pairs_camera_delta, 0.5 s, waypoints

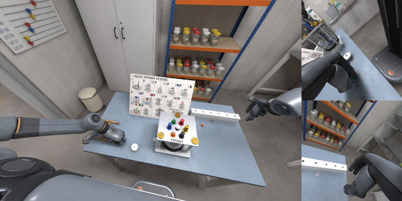R 505 74 542, 0 68 74, 64 -56 52, 41, tips 17 18 123, 26 75 125, 6 75 124, -13 40 66. L -193 257 647, 0 67 74, -99 -12 11, 8, tips 17 -31 124, 24 -55 125, 6 -56 125, -13 -40 66. Base. Head 10 48. Camera 672, 0 -67 -74

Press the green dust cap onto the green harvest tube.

R: position x=+0 y=+0 z=+0 grip=+1 thumb thumb_x=+0 thumb_y=+0 thumb_z=+0 index index_x=+0 index_y=+0 index_z=+0 middle middle_x=+0 middle_y=+0 middle_z=-1 ring ring_x=+0 ring_y=+0 ring_z=+0 | L: position x=+31 y=-41 z=-38 rotation rx=+0.1 ry=+4.4 rz=+4.9 grip=-8 thumb thumb_x=+2 thumb_y=-16 thumb_z=-5 index index_x=-1 index_y=+8 index_z=-3 middle middle_x=+0 middle_y=+10 middle_z=-5 ring ring_x=+0 ring_y=+0 ring_z=-6
